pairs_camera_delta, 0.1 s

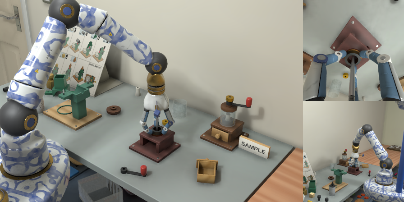R 18 98 1444, 1 88 48, -87 -23 43, 41, tips 0 -29 146, 22 13 145, -26 15 147. Base. Camera 1708, 0 -88 -47

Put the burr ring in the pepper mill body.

position x=+0 y=+0 z=+0 rotation rx=+0.0 ry=+0.0 rz=+0.0 grip=+12 thumb thumb_x=+0 thumb_y=-5 thumb_z=+0 index index_x=+7 index_y=+4 index_z=+1 middle middle_x=-5 middle_y=+3 middle_z=+0
